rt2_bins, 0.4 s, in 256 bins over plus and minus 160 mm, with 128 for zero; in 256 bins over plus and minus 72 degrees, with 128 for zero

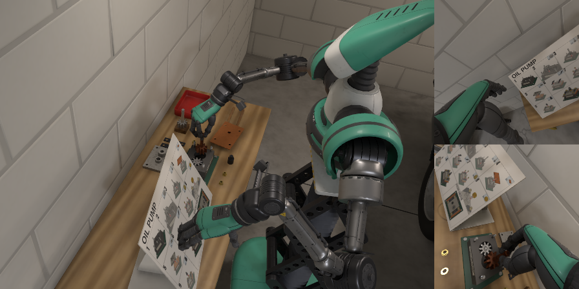R 443 -110 150, 0 0 -100, 83 56 0, 3, tips 15 35 124, 24 52 126, 6 54 125, -10 41 57, -22 41 51. L 373 465 342, 0 0 -100, -100 0 0, 96, tips 15 12 123, 21 -106 124, 4 -106 125, -13 -107 122, -28 -104 102. Base. Camera 390 1023 1132, 0 -74 -67, -99 -9 11

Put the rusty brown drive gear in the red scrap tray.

0 130 120 140 128 128 128 255 128 128 128 128 128 128 128 128 128 128 128 128 128 128 128 128 128 128 128 128 128 0 128 128 128 128 128 128 128 128 128 128 128 128 128 128 128 128 128 128
